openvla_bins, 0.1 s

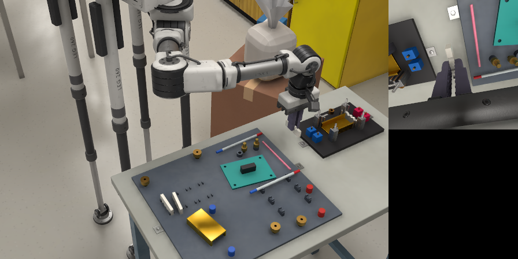R 291 -14 1432, 0 75 66, -88 32 -36, 7. Base. Camera 1038, 0 -75 -66

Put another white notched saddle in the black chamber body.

144 120 133 128 128 128 1 128 128 128
